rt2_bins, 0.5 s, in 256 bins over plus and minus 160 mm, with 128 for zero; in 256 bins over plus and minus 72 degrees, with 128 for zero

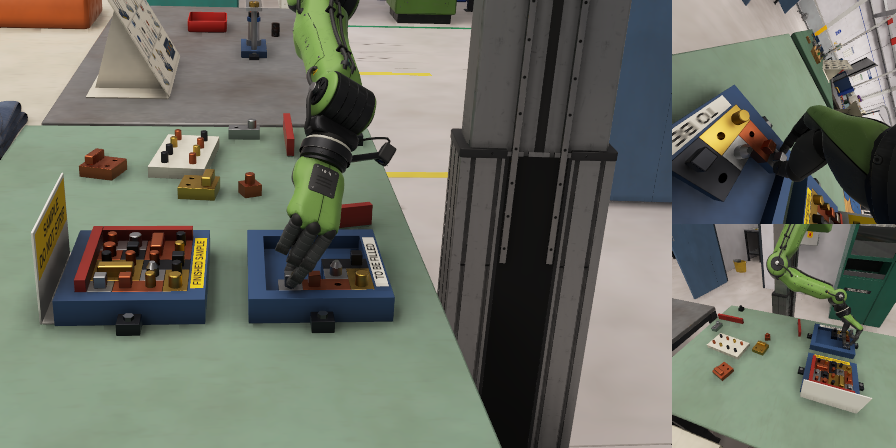R 352 -401 51, 2 -39 -92, 100 6 0, 6, tips 15 33 125, 16 62 125, 7 45 63, -10 42 56. Base. Camera 1385 -397 558, -92 4 -39, 3 100 4

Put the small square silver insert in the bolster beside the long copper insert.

0 129 128 150 126 127 130 240 128 126 128 128 127 128 128 127 130 128 128 130 128 128 128
